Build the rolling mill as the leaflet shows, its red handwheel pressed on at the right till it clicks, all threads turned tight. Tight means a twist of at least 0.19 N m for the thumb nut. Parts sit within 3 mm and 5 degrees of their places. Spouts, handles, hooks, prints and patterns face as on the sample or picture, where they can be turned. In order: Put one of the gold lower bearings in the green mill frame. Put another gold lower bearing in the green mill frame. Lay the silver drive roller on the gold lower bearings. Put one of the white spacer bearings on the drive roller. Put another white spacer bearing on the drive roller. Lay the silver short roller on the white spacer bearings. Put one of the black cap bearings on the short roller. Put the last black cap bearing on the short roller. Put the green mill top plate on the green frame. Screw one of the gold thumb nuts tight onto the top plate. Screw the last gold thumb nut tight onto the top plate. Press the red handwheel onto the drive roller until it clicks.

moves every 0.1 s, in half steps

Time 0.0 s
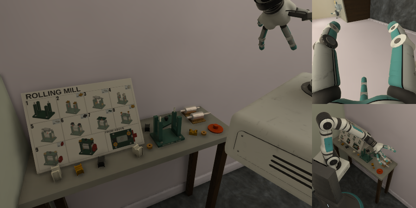C527 R622511439569550553428540557158t500410647i585472647m553573647r447573647l415472647e585413329

hold
R502500499i502499499l498499499
Ri510497495l490497495
Ri519494489l481494489
Ri518494489l482494489
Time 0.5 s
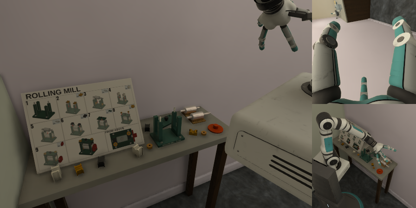C527 R622511439569550553428540557158t500410647i598468640m553573647r447573647l402468640e585413329

Ri516495489l484495489
Ri512496491l488496491
hold
hold
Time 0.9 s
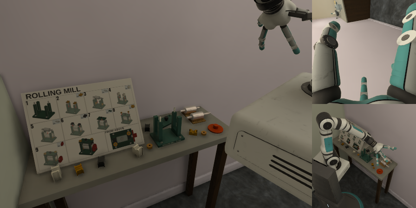C527 R622511439569550553428540557158t500410647i613463629m553573647r447573647l387463629e585413329

hold
B501505500
B504516500
B507525500
B508525500
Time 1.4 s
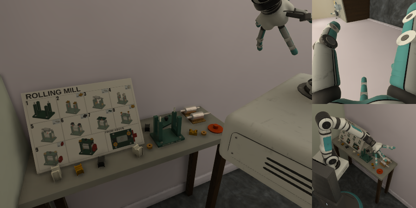C527 R617511436569550553428540557158t500410647i613463629m553573647r447573647l387463629e580413326

B505515500
hold
hold
hold
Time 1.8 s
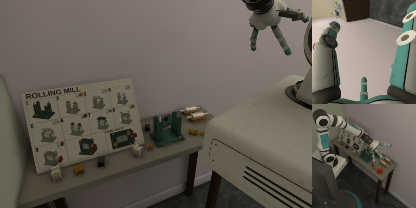C527 R613511435569550553428540557158t500410647i613463629m553573647r447573647l387463629e576413325

hold
hold
hold
hold
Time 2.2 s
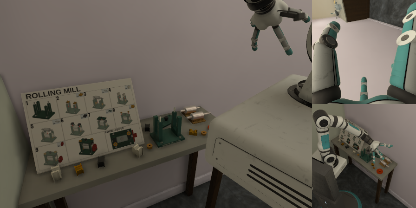C527 R613511435569550553428540557158t500410647i613463629m553573647r447573647l387463629e576413325

hold
Rt500495497i504499496m499498499r501498499l496499496
Rt500491495i498501502m495493502r504495501l502501502
Rt500492496i486505512m488484505r504494501l514505512
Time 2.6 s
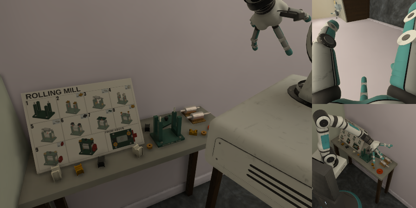C527 R613511435569550553428540557158t500406644i614463628m551570647r449570647l386463628e576413325

Rm488484505r506492502
Ri483505512m488484503r505493501l517505512
Ri482505511m490486502r505493501l518505511
Ri482506510m492489500r504494500l518506510
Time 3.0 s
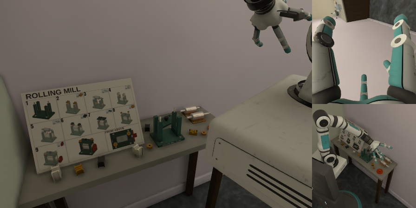C527 R613511435569550553428540557143t500401642i595469643m537551652r455562648l405469643e576413325

Ri481506508m494491499r504494500l519506508
Ri481506507m496494499r504495500l519506507
Ri481506506m496494498r504495499l519506506
Ri480507504m496495498r503495499l520507504
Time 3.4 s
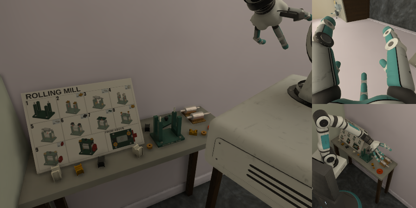C527 R613511435569550553428540557130t500401642i573476653m531542651r460555648l427476653e576413325

Ri480507503m496495498r503496499l520507503
Ri480507502m497495497l520507502
R496500500500498500500i482506500m497496497r501499499l518506500
R487502501499496503500t500499500i486504499m498497498l514504499
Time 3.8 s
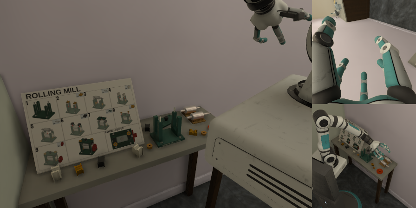C527 R612511435568550553427540556122t500401642i549484656m526536647r463551647l451484656e576413325

R479518502495494509500t500498499i491503499l509503499
R470534501491492515500t500498499i492502498l508502498
R467544503488488522500t500498499i493502498l507502498
R469548504488488529500t500498499i494502498l506502498
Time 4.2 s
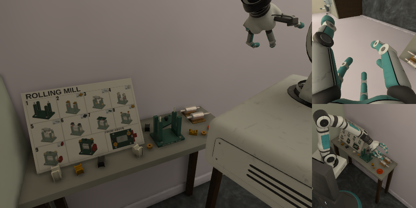C527 R606518435559560554420535549122t500399641i538488654m525535647r463551646l462488654e576413326

R471548503490488532500i495502497l506502497
R468550502490488534500i495502497l505502497
R468552502493488535500i495502497l505502497
R469554504493488535500i494502497l505502497
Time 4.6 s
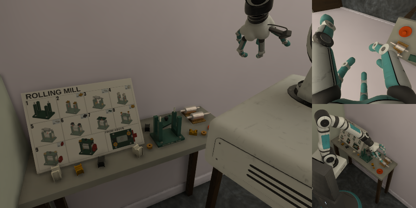C527 R598530436538575554410516540123t500398641i531490650m525535647r463551646l469490650e576413328

R468556502496490536500i494502496l505502497
R467560503497490536500l504501497
R464564502499490535500
R462570503502492536500
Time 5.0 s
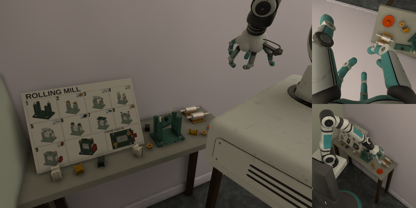C527 R590543437512583554406492533123t500398641i525492646m525535647r463551646l474492647e578414336

R458578502503492533500
R454586504503494529500
R450590505499494520500
R448592504493492509500
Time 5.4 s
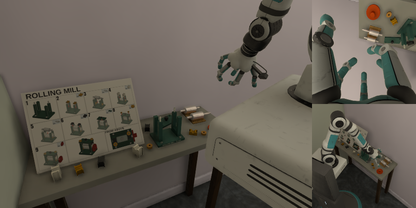C527 R579561438492583555408472528123t500398641i525492646m525535647r463551646l475492647e580420354

R448592504486492497500
R448590504478492489500
R446590505473490487500
R450586503471490488500
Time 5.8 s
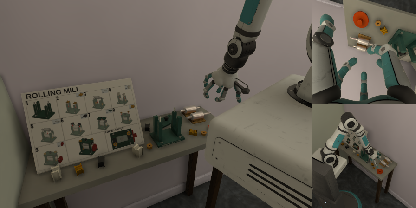C527 R568582440493591541405481526123t500398641i525492646m525535647r463551646l475492647e574431373

R466560501479494491500
R482530499490498496500
R492518497493500499500
R493518499493500499500
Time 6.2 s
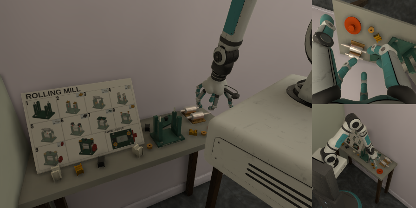C527 R563592440497595530404489525123t500398641i525492646m525535647r463551646l475492647e569438381

R489518500493498499500
R488518503494498500500
R489516500494498500500
R491516499492498501500
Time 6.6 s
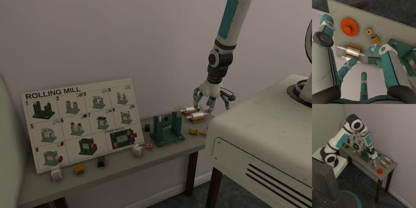C527 R560596440497597525403491524123t500398641i525492646m525535647r463551646l475492647e567442384

R493518499492498501500
R486532502489498500500
R469562504479498502500
R461580505474498504500
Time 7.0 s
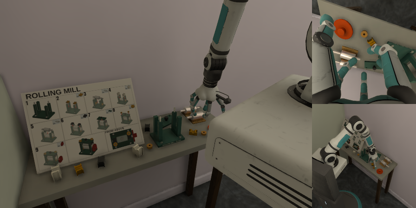C527 R556605441496599515403493524123t500398641i525492646m525535647r463551646l475492647e565450390

R465576504476500505500
R477558501484500504500
R487538499493498503500
R495522498
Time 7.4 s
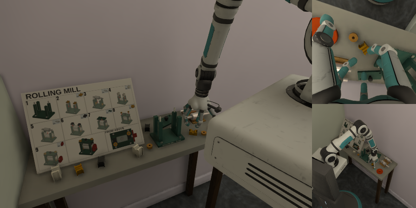C527 R550618441493600502403493524123t500398641i525492646m525535647r463551646l475492647e562463398

R499508498
hold
hold
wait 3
R501496497
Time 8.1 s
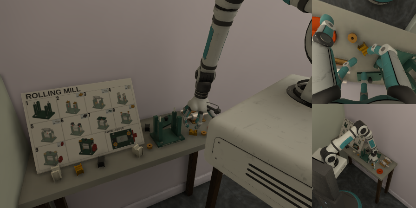C527 R550620441493600502403493524123t500398641i525492646m525535647r463551646l475492647e562464398

hold
hold
hold
R501506497
R499516498
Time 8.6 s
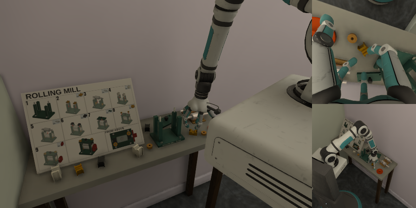C527 R550621441493600502403493524123t500398641i525492646m525535647r463551646l475492647e562465398

R497528499498502501500
R497534499
R499536498500500500500
R499530498
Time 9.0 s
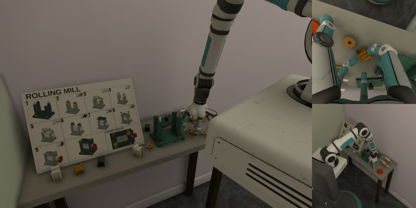C527 R549628441493600501403493524123t500398641i525492646m525535647r463551646l475492647e561471401

R501524497
R501516497
R501508497
hold
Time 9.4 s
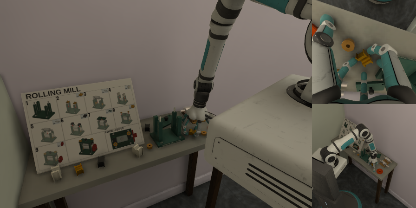C527 R549632441493600501403493524123t500398641i525492646m525535647r463551646l475492647e561475402

hold
hold
Ri492502500l508503500
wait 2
Ri497501500
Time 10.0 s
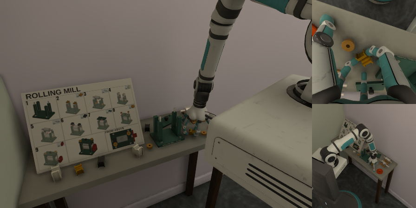C527 R549631441493600501403493524123t500398641i519493647m525535647r463551646l480494647e561475402

Ri496502499l505501499
Ri494502499l507501498
Ri492502498l509501497
Ri491502497l510501496
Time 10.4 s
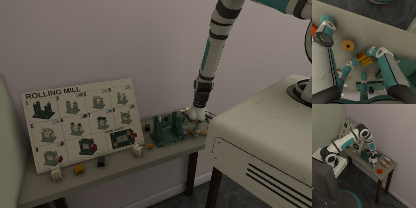C527 R549631441493600501403493524123t500398641i519495648m525535647r463551646l481494648e561475402

Ri490501495l512501495
Ri490499494l513501493
hold
hold
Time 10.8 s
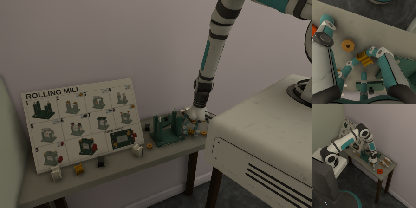C527 R549631441493600501403493524123t500398641i519495647m525535647r463551646l482495647e561475402

R500486500
R502470499
R501448497
R499430498
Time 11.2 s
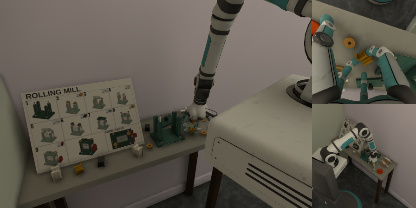C527 R549626441493600501403493524123t500398641i520494647m525535647r463551646l483495647e561469400

R499418498502504499500
R499416498506512500500
R497430497509520501500
R494446496512528502500
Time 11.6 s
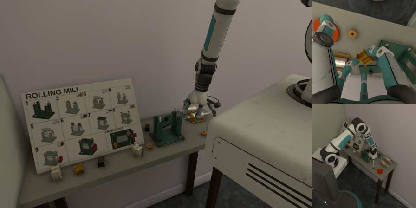C527 R549609441493600506406492532123t500398641i520494647m525535647r463551646l483495647e562455393

R490454496514532503500
R485456495515534505500
R481456495516534507500
R478458494515532509500
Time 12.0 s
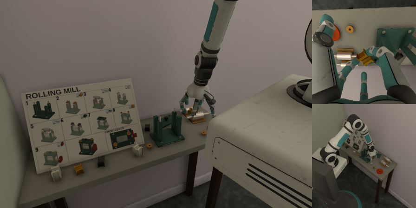C527 R546599441494598519417484554123t500398641i520494647m525535647r463551646l483495647e560446386

R471460492506532510500
R465462493500534511500
R458466493493534509500
R454474493487532505500
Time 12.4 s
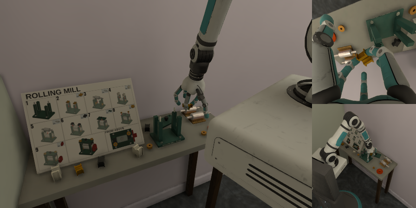C527 R539592439492597523432478570123t500398641i520494647m525535647r463551646l483495647e557440380

R450488495484532502500
R452502494481532501500
R463520494482530499500
R477534497484526498500
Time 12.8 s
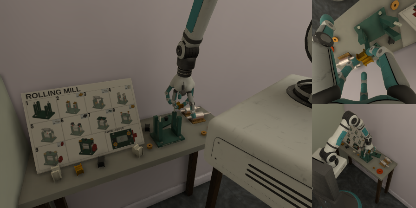C527 R528591438495599512452487587123t500398641i520494647m525535647r463551646l483495647e551444381

R490536497488516498500
R499528498
R502512499
R502502499
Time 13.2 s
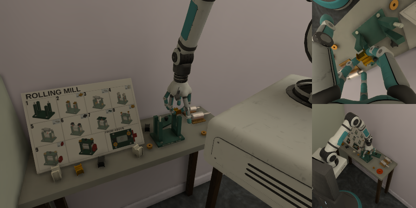C527 R526599438497600506460494592123t500398641i520494647m525535647r463551646l483495647e549449385

hold
hold
R503502497505502507500
R505506496511504511500
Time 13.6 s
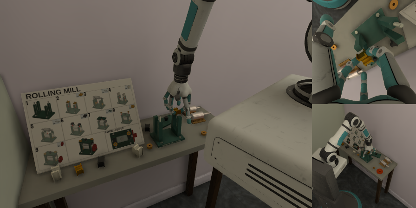C527 R526599438495600507461491592123t500398641i520494647m525535647r463551646l483495647e549449385

R507510497510502509500
R506516498507502506500
R504530498
R504544498
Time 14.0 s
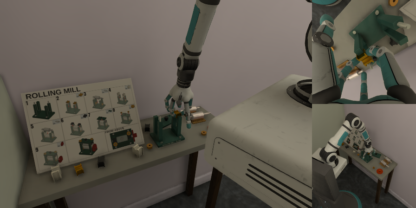C527 R527604438491599513463485592123t500398641i520494647m525535647r463551646l483495647e550451387

R502554499
R502558499
R501554497
R501548497
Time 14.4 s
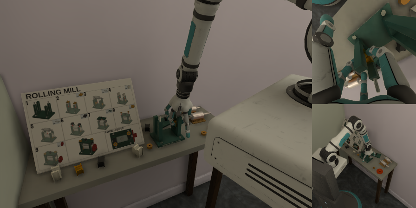C527 R527615438491599513463485592123t500398641i520494647m525535647r463551646l483495647e548461392

R501534497
R502518499
R502506499
hold
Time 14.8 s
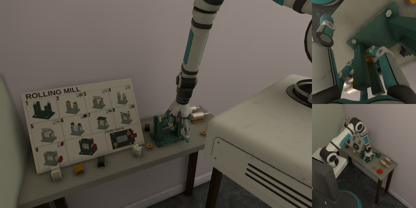C527 R527622438491599513463485592123t500398641i520494647m525535647r463551646l483495647e547465394

hold
Rt500509505i507498500m502503500r510487500l492497499
Ri508497499
Rl492497499
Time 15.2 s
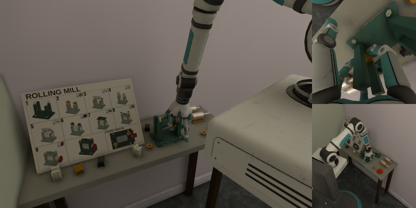C527 R527622438491599513463485592113t500404644i523492647m527536647r469543647l479493645e547465394

Rl492498501
Ri500500501l497499501
Rl500500501
Ri498501500
hold
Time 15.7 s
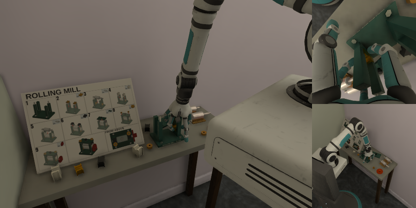C527 R527622438491599513463485592109t500406645i526492647m527538647r472539646l474492646e547465394

hold
R501488497
R501476497
R502456499
R504438498
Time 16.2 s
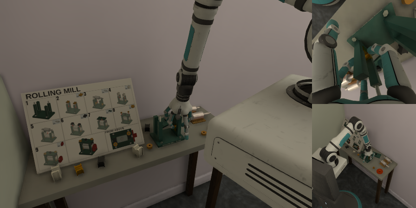C527 R527617438491599513463485592109t500406645i525492647m527538647r472539646l474492646e548461392

R502428499
R501426497
R492426492504498500500
R481426486510498503500
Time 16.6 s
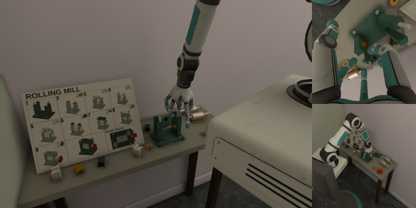C527 R527603438491599514463484591109t500406645i525492647m527538647r472539646l474492646e550448385

R458436472518496506500
R438450460523494510500
R450470467518496508500
R475488482509498505500
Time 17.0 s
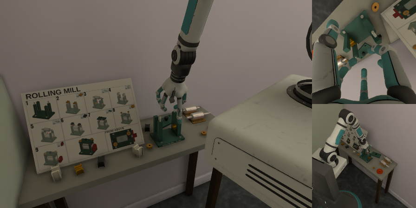C527 R517590431485595527461470587109t500407645i525492647m527538647r472539646l474492646e547439374

R488496492503498503500
R491498493503498503500
R491496493
R487496490503500503500
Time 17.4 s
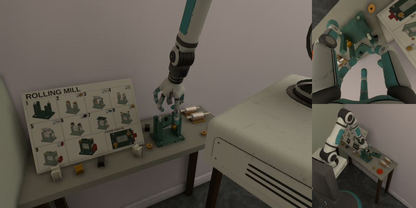C527 R513590430483594530461466585109t500407645i525492647m527538647r472539646l474492646e545439373

R485496489504498505500
R487496490502498506500
R489496489502498506500
R490496491502498506500
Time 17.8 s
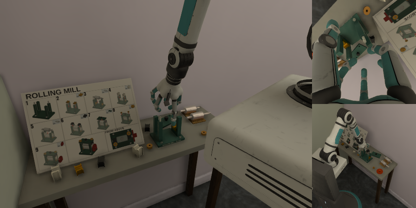C527 R510589428480593532461462584109t500407645i525492647m527538647r472539646l474492646e544438372

R488496492503498503500
R488496492503498503500
R487496488504498505500
R463496474507496512500
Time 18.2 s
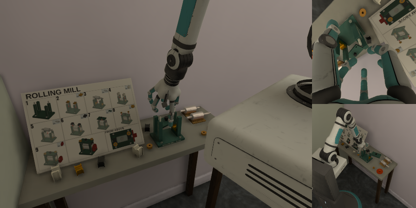C527 R506589426477591534461459582109t500407645i525492647m527538647r472539646l474492646e543438371

R432498456509494522500
R415502446508492529500
R414506443503492533500
R414510444498492531500
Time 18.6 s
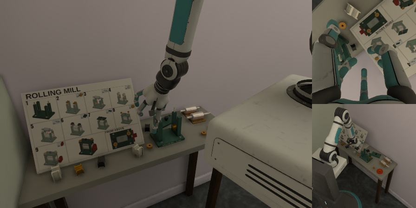C527 R489589416458583537466448578109t500407645i525492647m527538647r472539646l474492646e535440368

R413514447492492529500
R414516449487492521500
R414518449482490509500
R414520449481490497500
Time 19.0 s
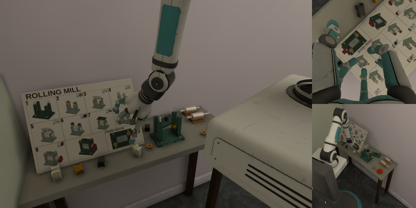C527 R469592404445579528469450581109t500407645i525492647m527538647r472539646l474492646e526446366

R414524449484490487500
R414528449490490480500
R417530452495492476500
R440524464499496481500
